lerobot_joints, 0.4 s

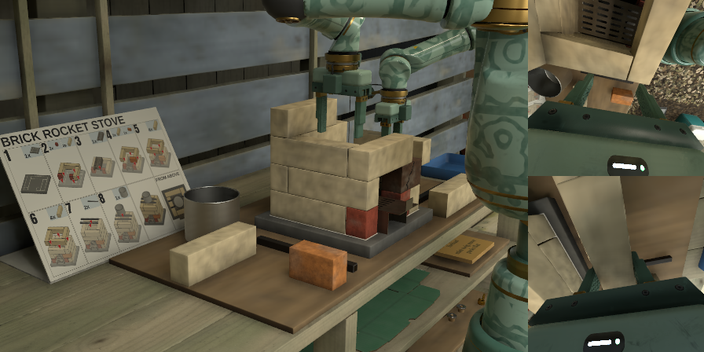R joints 79 46 -101 92 -125 81 26, 464 -258 141, -1 1 -100, 1 -100 -1, 49. L joints 96 36 -103 117 -122 94 -37, 383 128 263, 0 0 -100, -100 0 0, 76. Torso joints 426. Base. Camera -296 1232 528, 60 -75 -27, -78 -62 0
{"right_j1.pos": 78.6, "right_j2.pos": 45.5, "right_j3.pos": -101.4, "right_j4.pos": 92.0, "right_j5.pos": -124.5, "right_j6.pos": 81.2, "right_j7.pos": 25.8, "right_grip.pos": 44, "left_j1.pos": 95.7, "left_j2.pos": 36.0, "left_j3.pos": -103.3, "left_j4.pos": 117.3, "left_j5.pos": -122.4, "left_j6.pos": 93.9, "left_j7.pos": -36.6, "left_grip.pos": 69, "t1.pos": 426.4, "forward.pos": 0.0, "left.pos": 0.0, "turn_left.pos": 0.0}

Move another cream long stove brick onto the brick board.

{"right_j1.pos": 73.1, "right_j2.pos": 41.6, "right_j3.pos": -100.2, "right_j4.pos": 74.3, "right_j5.pos": -119.8, "right_j6.pos": 74.5, "right_j7.pos": 14.9, "right_grip.pos": 35, "left_j1.pos": 93.4, "left_j2.pos": 20.5, "left_j3.pos": -100.5, "left_j4.pos": 115.4, "left_j5.pos": -123.9, "left_j6.pos": 96.3, "left_j7.pos": -23.8, "left_grip.pos": 69, "t1.pos": 426.5, "forward.pos": 0.0, "left.pos": 0.0, "turn_left.pos": 0.0}
